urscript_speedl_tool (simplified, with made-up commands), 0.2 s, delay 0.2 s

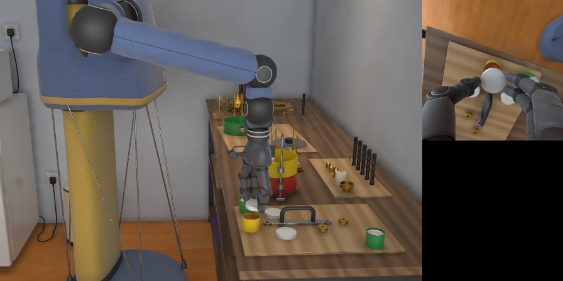R 126 582 1358, 0 100 1, -31 0 95, 48, tips 0 -36 177, 15 35 178, -15 34 178. Base. Camera 677, 0 29 96, 100 0 0

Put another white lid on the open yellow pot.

speedl(in_tool([0.040, -0.011, 0.052, 0.00, 0.00, 0.00]), a=5)
rq_move(200)
set_thumb([0.000, 0.000, 0.000])
set_index([0.000, 0.000, 0.000])
set_middle([0.000, 0.000, 0.000])
set_base([0.000, 0.000, 0.00])
